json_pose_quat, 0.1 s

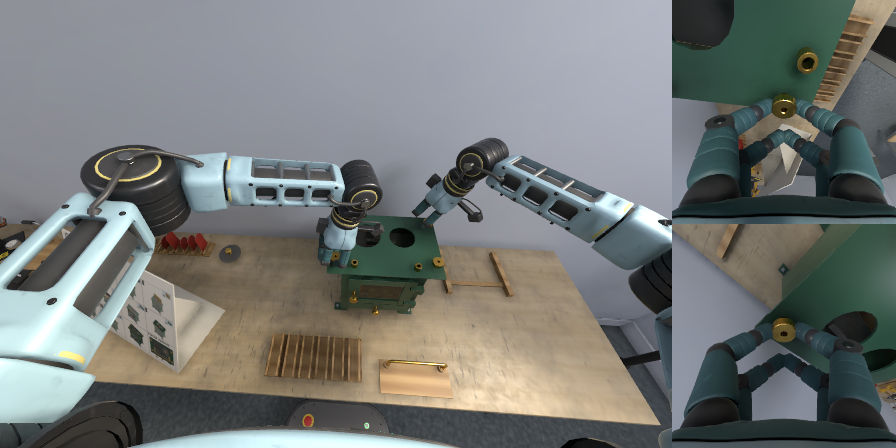R 576 -208 299, 18 19 -96, -71 71 0, 16, tips 18 -16 130, 19 16 131, -19 5 126, -19 -5 126. L 438 39 298, -3 26 -97, -99 -14 0, 16, tips 18 16 130, 19 -16 131, -19 -5 126, -19 5 127. Base. Camera 132 3 785, 64 4 -77, 6 -100 0
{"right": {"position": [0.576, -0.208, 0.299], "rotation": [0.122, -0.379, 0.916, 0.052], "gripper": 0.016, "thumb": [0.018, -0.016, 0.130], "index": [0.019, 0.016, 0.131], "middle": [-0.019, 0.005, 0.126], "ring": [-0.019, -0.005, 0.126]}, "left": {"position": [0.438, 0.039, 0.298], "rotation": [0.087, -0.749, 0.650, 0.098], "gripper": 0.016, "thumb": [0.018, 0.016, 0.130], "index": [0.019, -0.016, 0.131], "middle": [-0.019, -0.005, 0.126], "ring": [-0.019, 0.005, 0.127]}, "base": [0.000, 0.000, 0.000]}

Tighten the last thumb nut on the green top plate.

{"right": {"position": [0.577, -0.208, 0.299], "rotation": [0.123, -0.351, 0.927, 0.049], "gripper": 0.002, "thumb": [0.018, 0.010, 0.116], "index": [0.019, -0.022, 0.104], "middle": [-0.019, -0.020, 0.107], "ring": [-0.019, 0.020, 0.107]}, "left": {"position": [0.440, 0.040, 0.299], "rotation": [0.090, -0.728, 0.673, 0.096], "gripper": 0.001, "thumb": [0.019, -0.012, 0.116], "index": [0.018, 0.026, 0.102], "middle": [-0.019, 0.023, 0.106], "ring": [-0.019, -0.023, 0.106]}}
